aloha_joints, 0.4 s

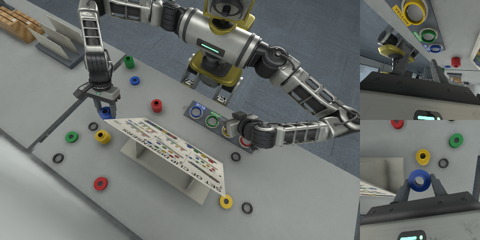R joints 112 55 -109 107 -93 68 -141, 503 -231 142, 38 9 -92, 24 -97 0, 51. L joints 76 75 -74 126 -50 86 -79, 254 190 137, -43 -52 -74, 77 -64 0, 55. Torso joints 333. Base. Camera 611 156 744, -36 -19 -91, -53 85 4
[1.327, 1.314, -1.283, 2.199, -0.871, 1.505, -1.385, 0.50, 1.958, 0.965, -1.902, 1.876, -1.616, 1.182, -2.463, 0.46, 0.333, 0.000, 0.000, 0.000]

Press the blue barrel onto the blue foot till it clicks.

[1.326, 1.315, -1.284, 2.198, -0.872, 1.505, -1.387, 0.50, 2.027, 1.065, -1.887, 2.217, -1.572, 1.206, -2.490, 0.37, 0.334, 0.000, 0.000, 0.000]
